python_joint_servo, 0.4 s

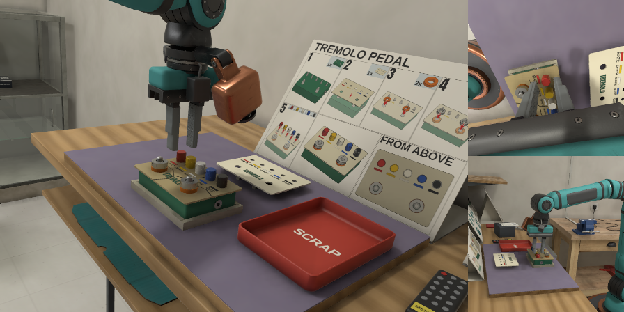R joints -20 1 100 0 79 101, 634 206 96, 0 0 -100, 99 15 0, 27. Camera 354 -377 312, 52 78 -34, 85 -52 11
arm.servo_j([-0.346, 0.024, 1.741, -0.002, 1.371, 1.771])
arm.gripper.move(0.027)

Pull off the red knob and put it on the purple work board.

arm.servo_j([-0.348, 0.026, 1.761, -0.002, 1.348, 1.771])
